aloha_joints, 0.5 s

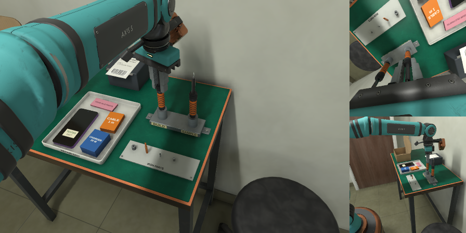R joints 1 11 89 0 80 22, 766 -12 137, 0 0 -100, 39 92 0, 20. Camera 238 -217 582, 67 21 -71, 27 -96 -3
[0.017, 0.187, 1.561, -0.001, 1.391, 0.382, 0.18]

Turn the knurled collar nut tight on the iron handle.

[0.017, 0.187, 1.561, -0.002, 1.392, 0.373, 0.35]
